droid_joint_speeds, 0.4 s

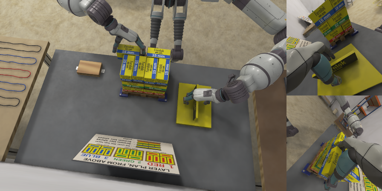R joints 135 86 -88 138 110 -59 -40, 498 -241 216, 25 -1 -97, 7 100 1, 119, tips 21 -19 150, 30 138 149, 6 129 154. L joints 112 53 -82 102 110 -64 -52, 694 148 65, 1 0 -100, 7 100 0, 80, tips 21 -7 153, 30 -106 154, 6 -108 154. Torso joints 315. Camera 1075 -135 1037, -38 -2 -93, -6 100 1

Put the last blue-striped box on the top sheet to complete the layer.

[-0.01, 0.12, 0.07, -0.04, 0.34, 0.10, -0.29, 0.00, 0.000, -0.006, -0.004, 0.000, 0.001, 0.001, 0.000, 0.007, -0.004, 0.00, 0.00, 0.00, 0.01, 0.00, 0.00, 0.01, 0.46, 0.000, -0.016, 0.000, 0.000, 0.017, 0.000, 0.000, 0.016, 0.000, 0.000]
